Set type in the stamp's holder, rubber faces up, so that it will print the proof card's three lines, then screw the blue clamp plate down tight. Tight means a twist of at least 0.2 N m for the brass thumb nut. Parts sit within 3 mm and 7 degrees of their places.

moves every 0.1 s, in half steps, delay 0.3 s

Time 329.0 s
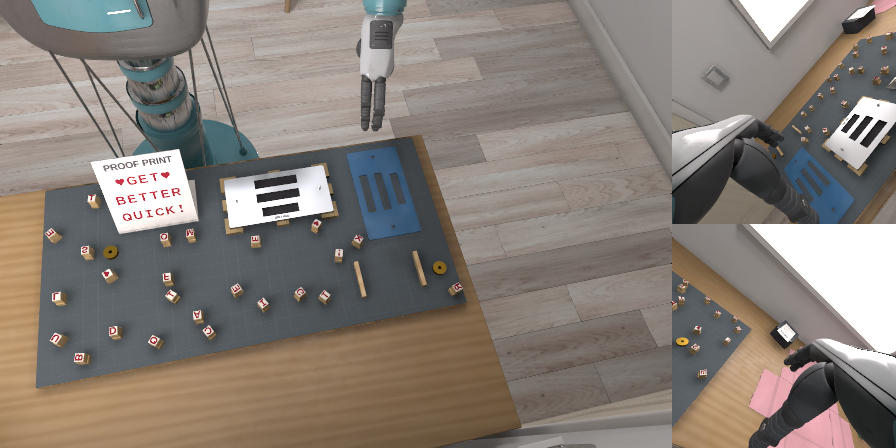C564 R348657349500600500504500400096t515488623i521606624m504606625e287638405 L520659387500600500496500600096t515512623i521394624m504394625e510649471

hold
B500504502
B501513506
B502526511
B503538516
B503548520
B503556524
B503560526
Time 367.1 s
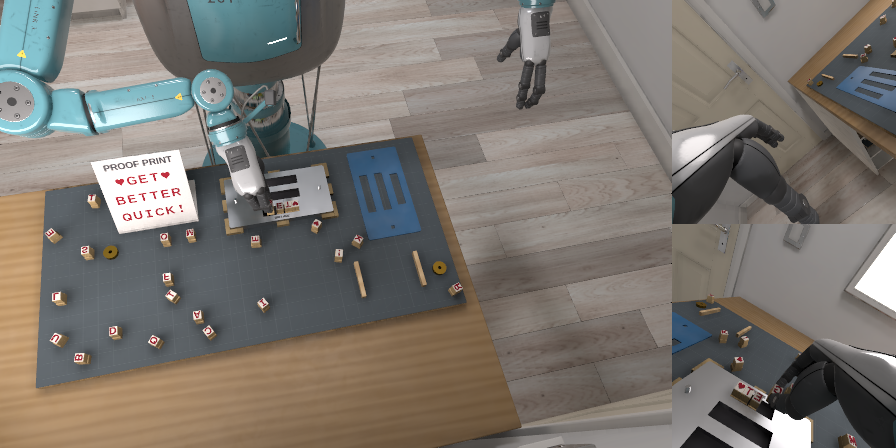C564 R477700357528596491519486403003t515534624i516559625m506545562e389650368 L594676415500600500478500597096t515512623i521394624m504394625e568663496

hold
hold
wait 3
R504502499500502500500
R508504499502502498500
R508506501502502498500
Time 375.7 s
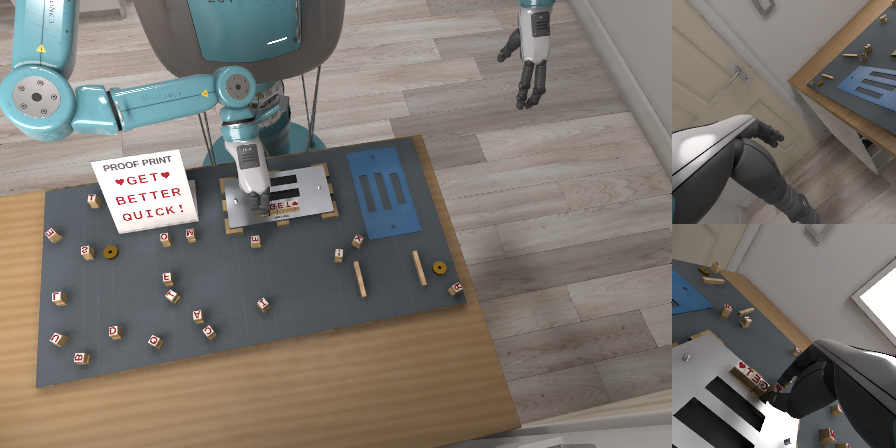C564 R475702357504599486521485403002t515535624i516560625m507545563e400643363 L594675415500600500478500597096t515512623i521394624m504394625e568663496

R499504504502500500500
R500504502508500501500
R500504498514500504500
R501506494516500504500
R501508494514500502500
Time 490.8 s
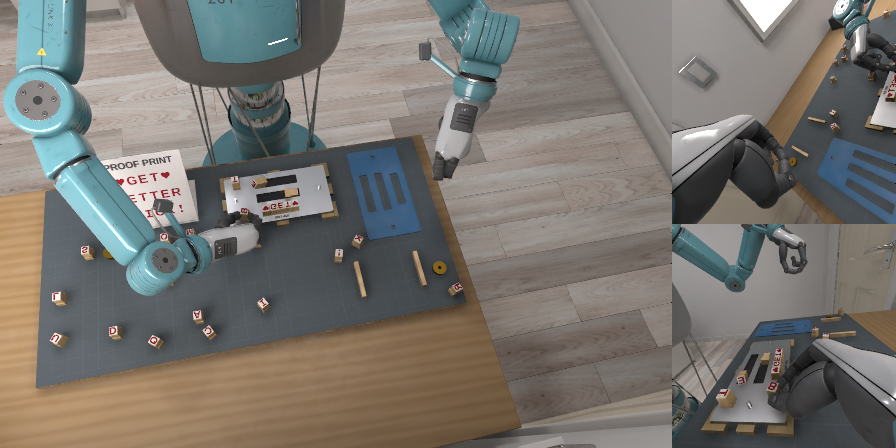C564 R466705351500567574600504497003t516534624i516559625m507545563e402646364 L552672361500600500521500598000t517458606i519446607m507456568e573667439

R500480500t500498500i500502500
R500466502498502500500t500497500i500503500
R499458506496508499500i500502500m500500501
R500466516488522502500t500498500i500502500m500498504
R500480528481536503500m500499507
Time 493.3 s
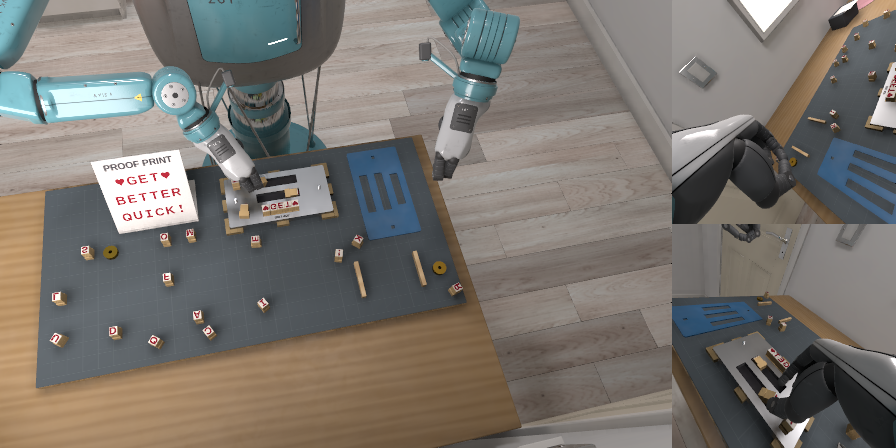C564 R470701371523596519554503416011t515528624i515565625m506543574e375639368 L552672361500600500521500598000t517458606i519446607m507456568e573667439

hold
R498502500498502500500
R498506500496506497500
R498510502494508497500
R498512502496506497500
R500512500
R500512498
R500512500
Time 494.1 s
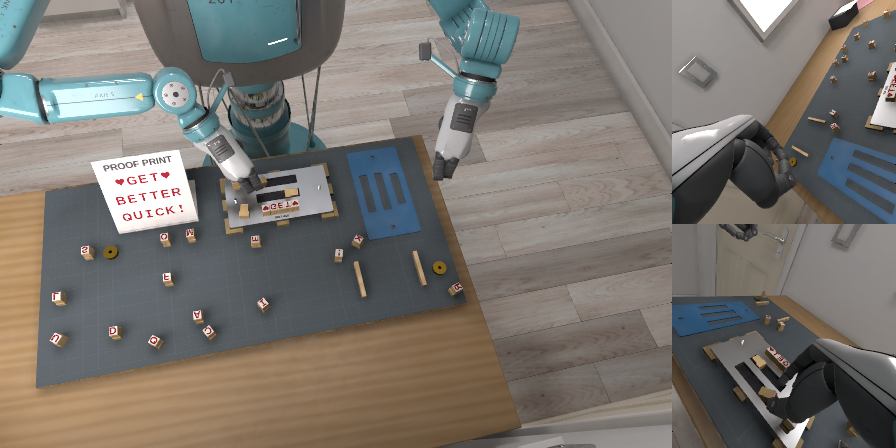C564 R469702371525596516551501414011t515528624i515565625m506543574e374642369 L552672361500600500521500598000t517458606i519446607m507456568e573667439

R500512502
R500510500
R500508500
hold
hold
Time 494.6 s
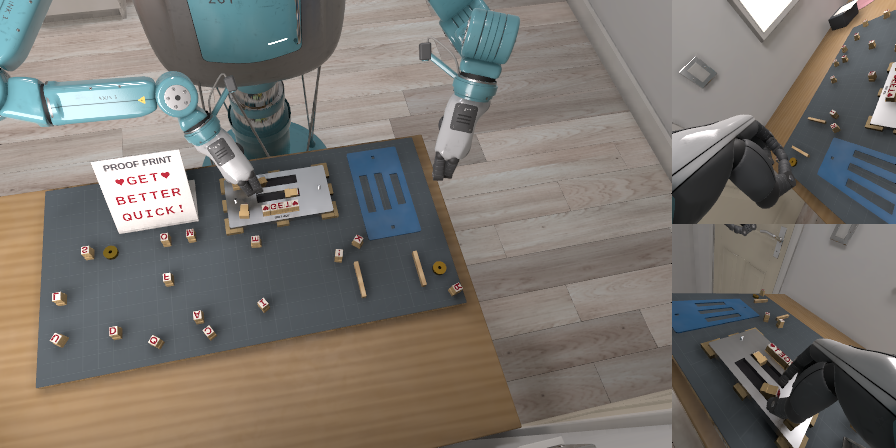C564 R469705371525596515550500413011t515528624i515565625m506543574e374644370 L552672361500600500521500598000t517458606i519446607m507456568e573667439

hold
Rt500505500i500496500
hold
Ri500496500
Rt500504500i500496500
Rt500503499i500497499
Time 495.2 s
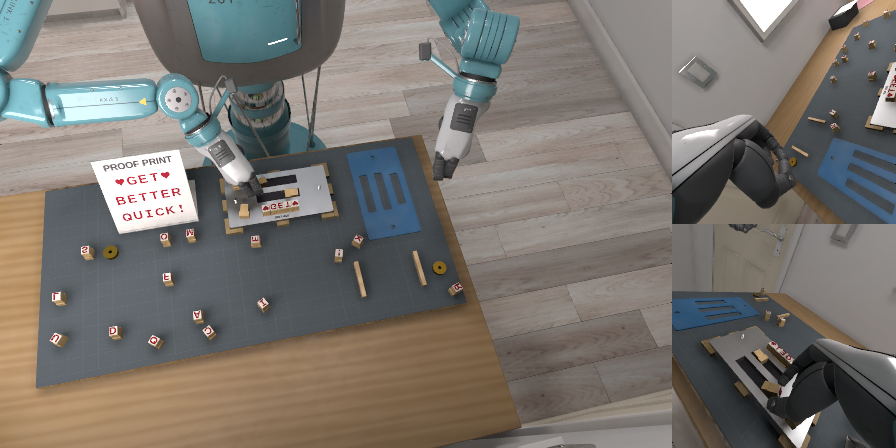C564 R469706371526596515550500413008t515530624i515564625m506543574e374645370 L552672361500600500521500598000t517458606i519446607m507456568e573667439

Rt501508498i502492498m500500498
Rt501512496i502488496m500500497
Rm500500497
Ri501489496m500500497
Rm500500497
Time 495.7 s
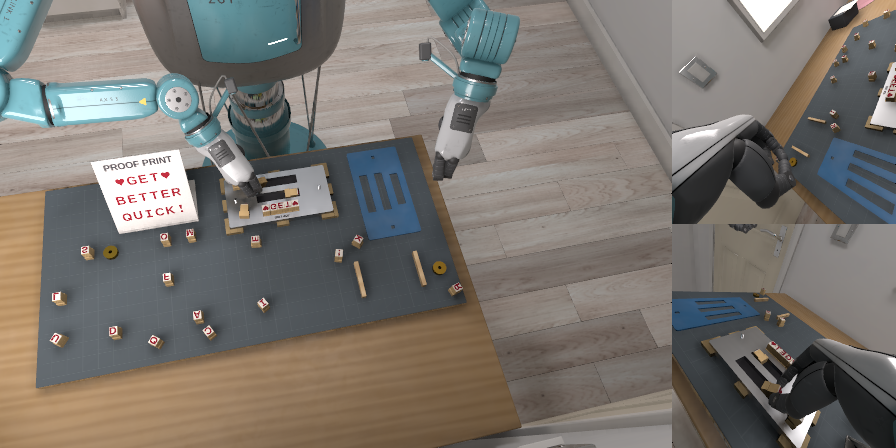C564 R469706371526596515550500413002t515535624i516560625m506543573e374645370 L552672361500600500521500598000t517458606i519446607m507456568e573667439

R500498500m500500497
R500496500m500500497
R500490500
R500482498t501511496m500500497
R500476498
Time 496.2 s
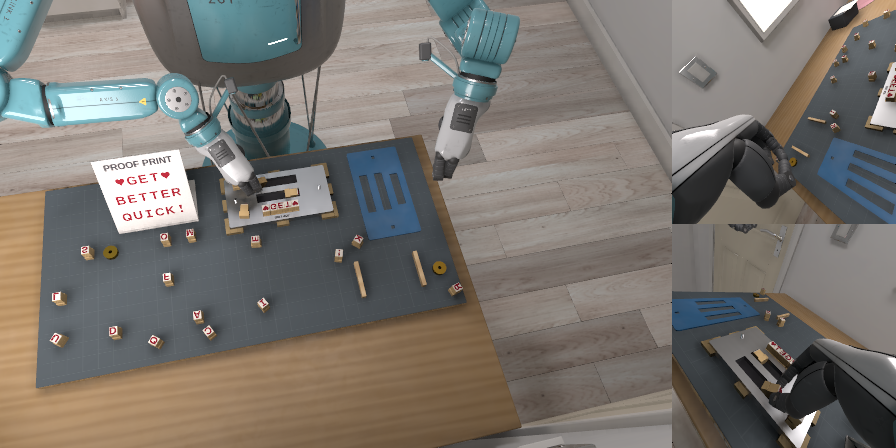C564 R469706371526596515550500413001t515535624i516559625m507543568e374644370 L552672361500600500521500598000t517458606i519446607m507456568e573667439

R500470500m500500497
R500470502e503480490
R502476500500500502500
R512480498495498509500t501511497m500501499
R529482494487496520500
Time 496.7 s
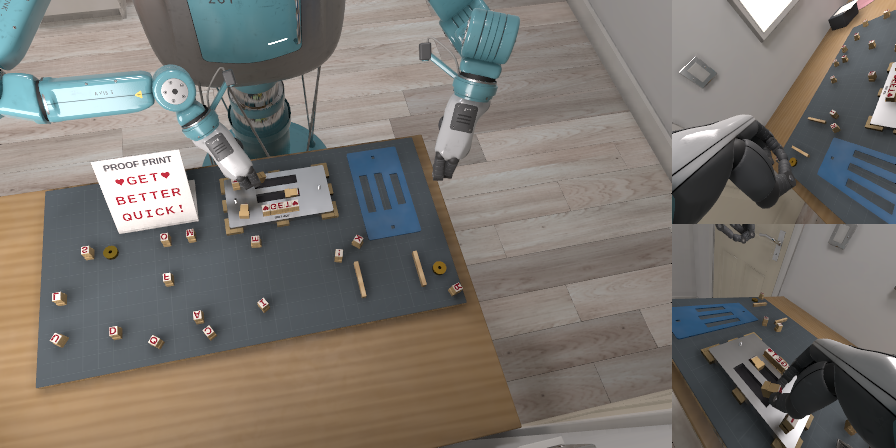C564 R469700371526596515550500413001t515535624i516559625m507544564e374642370 L552672361500600500521500598000t517458606i519446607m507456568e573667439

R548486491479492533500
R563494487473488547500
R573498486466486552500e669470474
R575500487462486553500e675468495
R575500487460488553500e665478518
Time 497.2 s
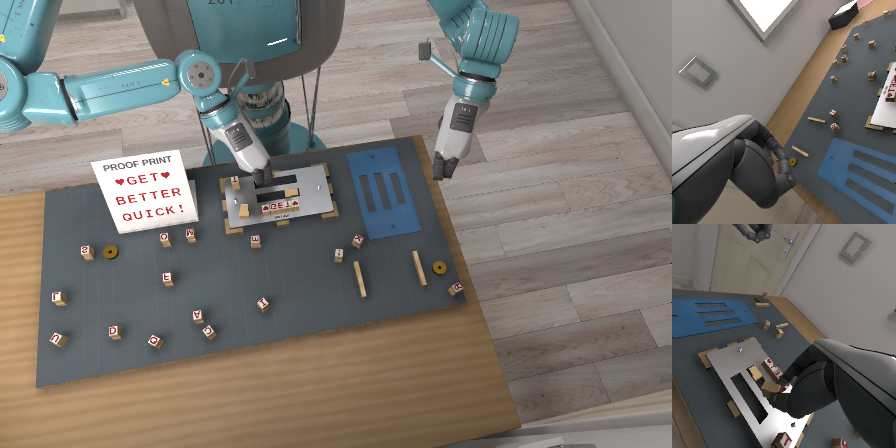C564 R476696369508600505554500416002t515535624i516559625m507544563e386638363 L552672361500600500521500598000t517458606i519446607m507456568e573667439

R574502489460488551500e648504540
R570506490461486547500e622530552
R560514492466488540500e593544556
R541522494474492529500e561546551
R523528497484494516500e529544537
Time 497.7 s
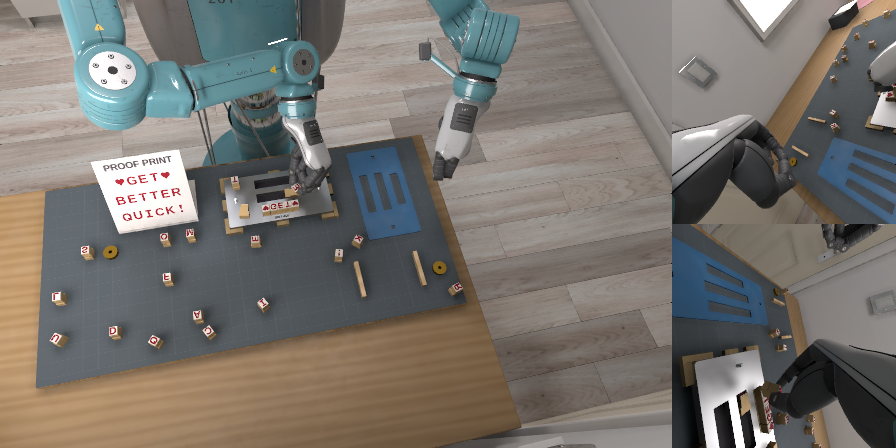C564 R493696364463588470563500422002t515535624i516559625m507544563e429633364 L552672361500600500521500598000t517458606i519446607m507456568e573667439

R508530499e505540521
R502524498e494532511
R500514498e493520507
hold
hold
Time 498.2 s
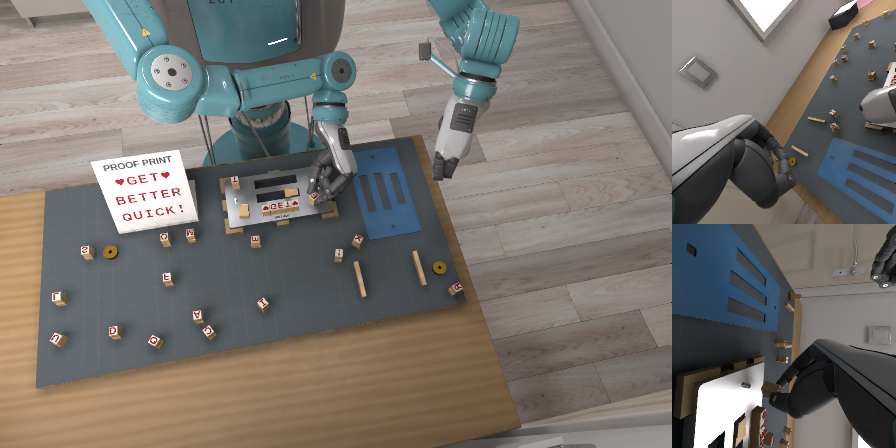C564 R501701363450574455567500426002t515535624i516559625m507544563e443644375 L552672361500600500521500598000t517458606i519446607m507456568e573667439

hold
hold
R502504500500498502500
R502506500e497512504
R502508500502498500500e495518505
R500506500e493518505
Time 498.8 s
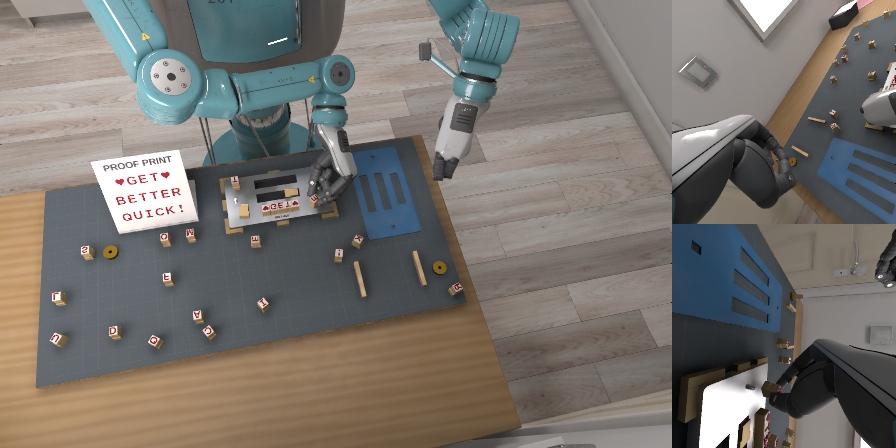C564 R501702363450574454567500426002t515535624i516559625m507544563e442647376 L552672361500600500521500598000t517458606i519446607m507456568e573667439

R500504500e495514505
R500504500e497514506
R500504500e497514508
R500504500e497514508
R500500500e500498498
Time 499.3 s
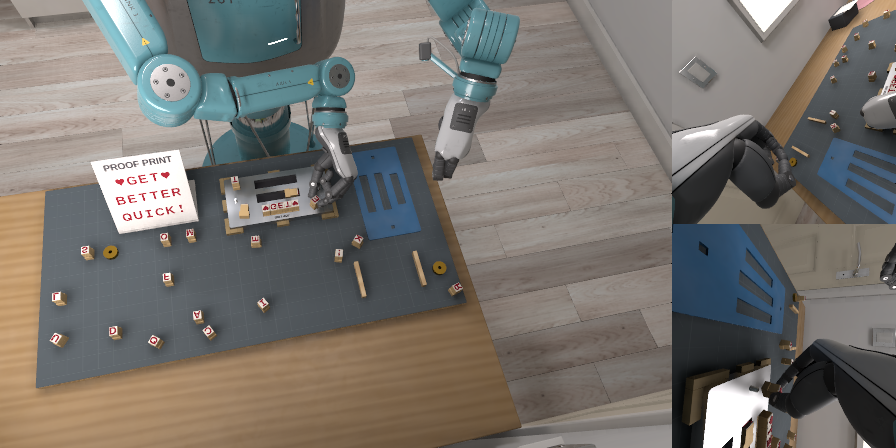C564 R501704363450574454568501427002t515535624i516559625m507544563e442650377 L552672361500600500521500598000t517458606i519446607m507456568e573667439

hold
hold
hold
hold
hold
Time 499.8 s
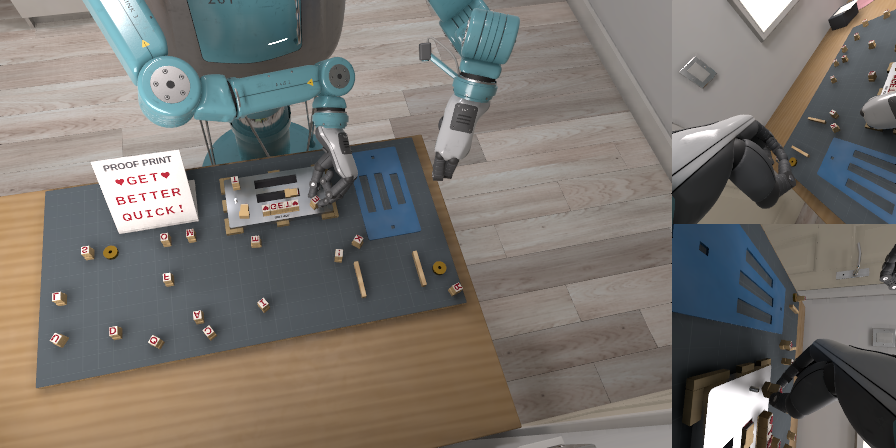C564 R501704363450574454568501427002t515535624i516559625m507544563e441651378 L552672361500600500521500598000t517458606i519446607m507456568e573667439

Rt502508498i501493498
Rt500502500i500498500
Rt500499500i500501500
Rt500499500i500501500
Rt500498500i500502500
Rt500498500i500502500
R498500500t500497500i500503500
Rt501497500m500500502
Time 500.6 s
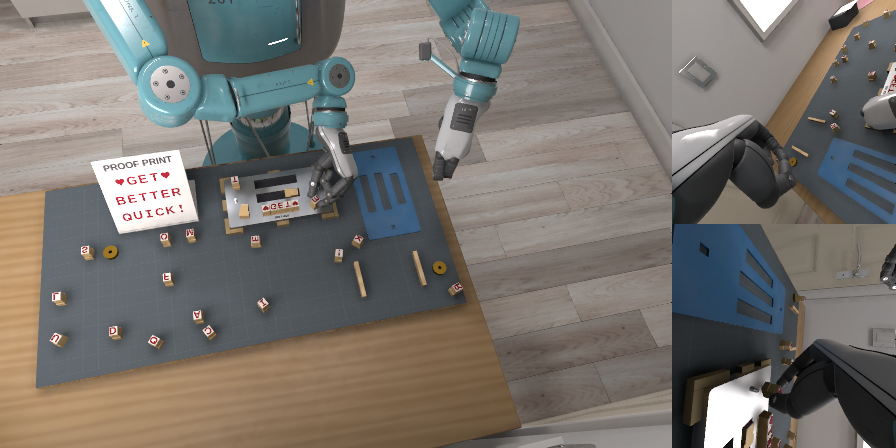C564 R501704363450574454568501427004t515533624i516561625m507544563e441651378 L552672361500600500521500598000t517458606i519446607m507456568e573667439

Rm500500504
Rt500498500i499501500m500497506
Rm500499507
Rt500499500i500501500
Rm499501504
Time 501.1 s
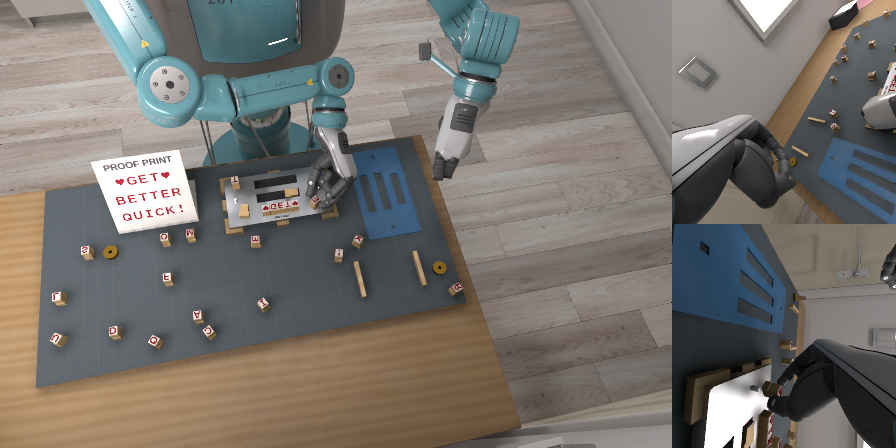C564 R501704363450574454568501427009t515530624i516564625m507544565e441651378 L552672361500600500521500598000t517458606i519446607m507456568e573667439

hold
Rm500500502
hold
R500494500m500501501
R500486500e498502500
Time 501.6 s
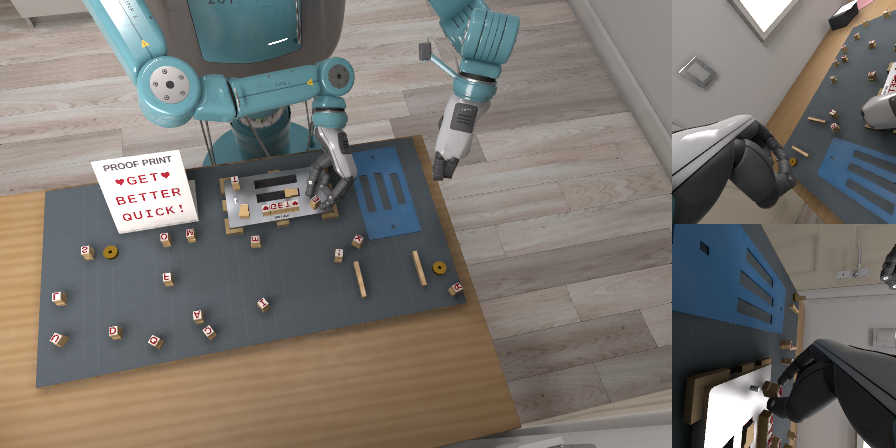C564 R501704363450574454568501427011t515529624i516566625m506543573e441651378 L552672361500600500521500598000t517458606i519446607m507456568e573667439

R500476500e496506501
R500470500m500500501e493510503
R496472499500498502500e492510501
R492482501500496500500e486510498
R470490498500482500500e452516483
R444492496500462500500e406516464
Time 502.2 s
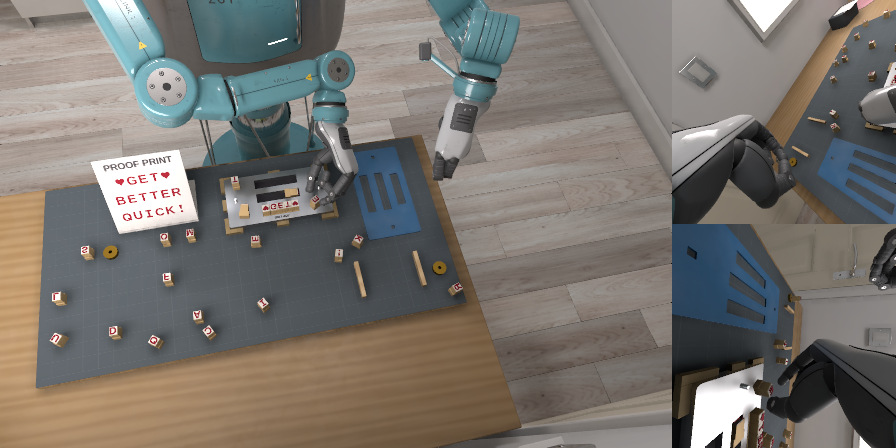C564 R501699363450574454568501427011t515529624i516566625m506544574e440652378 L552672361500600500521500598000t517458606i519446607m507456568e573667439

R414496492500444500500
R394498491500432500500
R384504491500428500500
R386506492502428500500e296432485
R410514493502442500500e336436505
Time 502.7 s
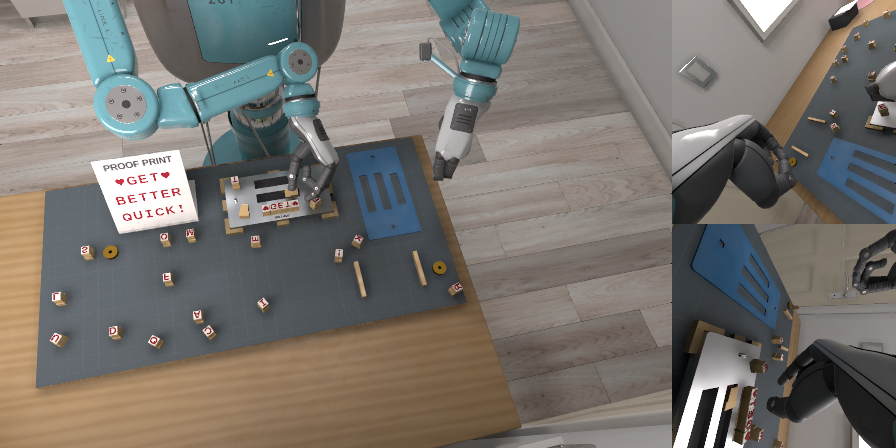C564 R491696361464574443585500447011t515529624i516566625m506544574e421655371 L552672361500600500521500598000t517458606i519446607m507456568e573667439

R438522495502460500500
R468524497502478500500
R486520498
hold
hold
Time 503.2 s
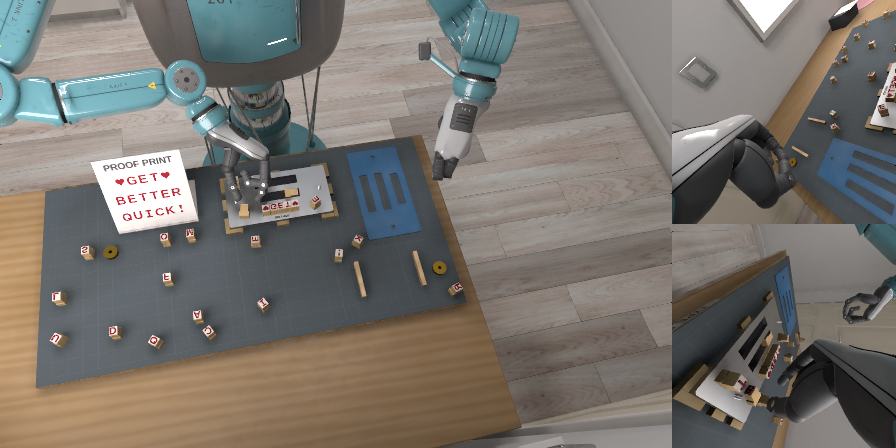C564 R467698359499574433600500499011t515529624i516566625m506544574e378642368 L552672361500600500521500598000t517458606i519446607m507456568e573667439

hold
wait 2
R500502500
R500506498498496500500
R500512498496492499500
R500512498
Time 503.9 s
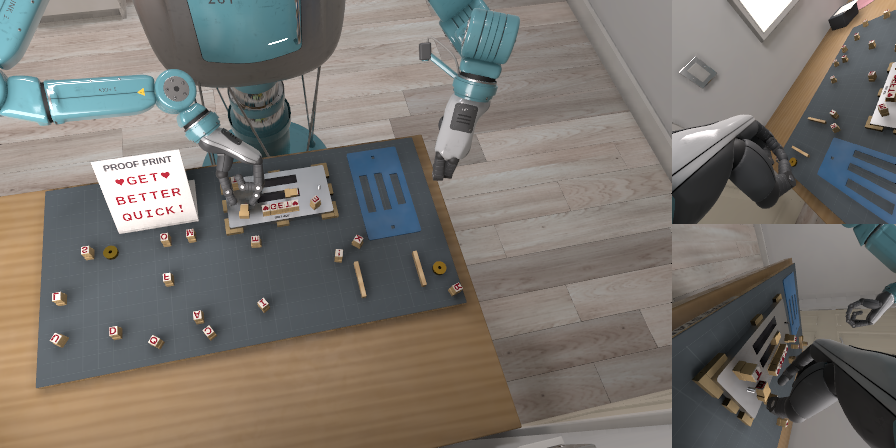C564 R466701359502574433600500502011t515529624i516566625m506544574e375642369 L552672361500600500521500598000t517458606i519446607m507456568e573667439

R500512500
R500512500
R500512500
R500512500
R500510500
